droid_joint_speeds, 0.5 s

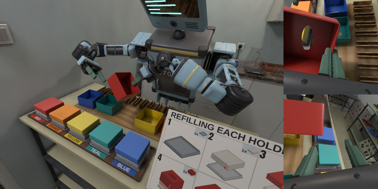R joints 85 77 -53 111 -45 50 -92, 493 -260 1079, 31 86 -40, 83 -4 56, 57. L joints 103 15 -71 119 71 -66 0, 376 -127 1044, 10 -71 -70, -96 11 -25, 1. Torso joints 417. Base. Camera 941 194 1339, -79 -38 -49, -46 88 5

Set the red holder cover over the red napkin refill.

[-0.17, 0.00, -0.01, 0.06, 0.87, 0.13, -0.62, 0.48, -0.34, 0.33, 0.15, 0.08, 0.03, 0.73, -0.58, 1.00, -0.002, 0.000, 0.000, 0.000]
